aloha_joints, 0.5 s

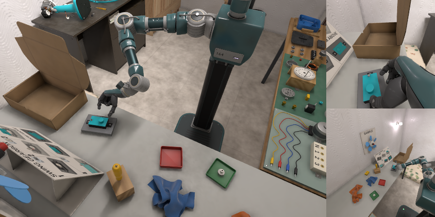R joints 65 76 -89 114 -155 91 -11, 500 -451 880, 62 -18 -76, -28 -96 0, 35, tips 15 12 124, 15 81 125, 6 43 74, -10 41 66, -22 39 60. Torso joints 671. Base. Camera 1000 -4 1645, -62 -20 -76, -36 93 5
[1.137, 1.322, -1.555, 1.984, -2.709, 1.586, -0.194, 0.36, 0.015, 0.012, 0.124, 0.015, 0.081, 0.125, 0.006, 0.043, 0.074, -0.010, 0.041, 0.066, -0.022, 0.039, 0.060, 0.671, 0.000, 0.000, 0.000]

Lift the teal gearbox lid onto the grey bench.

[1.106, 1.260, -1.566, 1.877, -2.731, 1.530, -0.181, 0.23, 0.015, 0.021, 0.124, 0.015, 0.072, 0.125, 0.006, 0.043, 0.074, -0.010, 0.041, 0.066, -0.021, 0.040, 0.060, 0.671, 0.000, 0.000, 0.000]
